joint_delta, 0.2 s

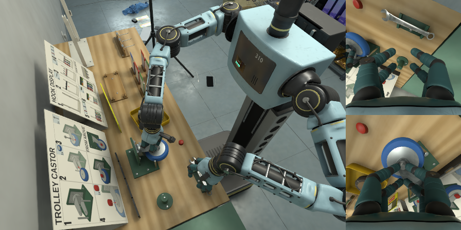R joints 86 1 -100 64 86 -80 23, 514 33 903, 5 -6 -100, 74 67 0, 8, tips 18 -13 130, 19 11 131, -19 6 129, -19 -6 129. L joints 28 73 -40 131 69 -74 -20, 407 233 927, 24 -21 -95, -30 91 -28, 29, tips 19 22 131, 19 -23 131, -19 -23 131, -19 23 131. Torso joints 722. Base. Camera 596 440 1672, -23 -54 -81, -93 38 1

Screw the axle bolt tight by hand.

R498499501498515473876492t500507498i500486495m500494497r500507497 L542479456487501434151499t500500499i500500499m500500500r500500500 T499 B500500500
